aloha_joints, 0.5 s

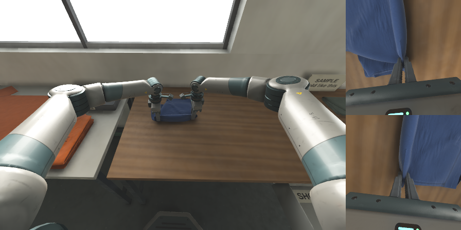R joints 85 19 -107 73 -92 68 -41, 721 -108 824, 7 1 -100, 99 10 8, 10. L joints 79 23 -95 79 -103 77 -26, 698 118 824, 8 1 -100, -99 -10 -8, 8. Torso joints 719. Base. Head 2 46. Camera 137 3 1445, 69 2 -72, 4 -100 0
[1.377, 0.401, -1.656, 1.383, -1.794, 1.344, -0.453, 0.06, 1.491, 0.331, -1.863, 1.267, -1.612, 1.192, -0.710, 0.08, 0.719, 0.000, 0.000, 0.000, 0.035, 0.803]

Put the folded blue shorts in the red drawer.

[1.458, 0.412, -1.621, 1.413, -1.736, 1.425, -0.454, 0.04, 1.572, 0.346, -1.827, 1.294, -1.562, 1.274, -0.717, 0.04, 0.719, 0.000, 0.000, 0.000, 0.038, 0.804]
